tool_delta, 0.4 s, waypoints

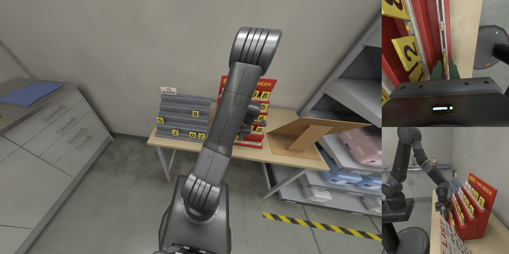R 312 634 508, 0 100 0, -17 0 -98, 18. Base. Camera 702, 0 73 69, 100 0 0

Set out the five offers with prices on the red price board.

R484495420 B500500500
